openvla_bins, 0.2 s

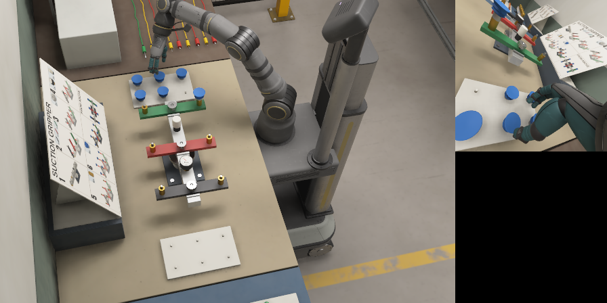R -238 -300 2112, -4 57 82, -42 73 -53, 50, tips 12 8 105, 20 70 105, 5 70 105. Base. Camera 2491, 5 -57 -82

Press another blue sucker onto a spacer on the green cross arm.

128 135 138 127 128 132 158 128 128 128 128 128 128 128 128 128 128 128 128
